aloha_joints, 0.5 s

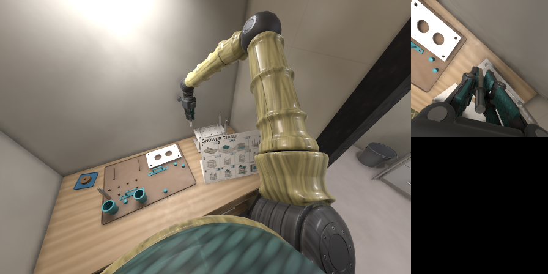R joints 128 32 16 83 -41 -53 -2, 837 -431 262, 0 1 -100, 23 -97 -1, 14. Torso joints 775. Base. Head -36 43. Camera 118 -50 828, 59 -42 -68, -58 -81 0
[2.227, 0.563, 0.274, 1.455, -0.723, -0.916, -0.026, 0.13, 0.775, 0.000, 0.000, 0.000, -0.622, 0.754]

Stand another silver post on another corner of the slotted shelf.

[2.183, 0.605, 0.270, 1.403, -0.741, -0.908, -0.072, 0.00, 0.775, 0.000, 0.000, 0.000, -0.620, 0.753]
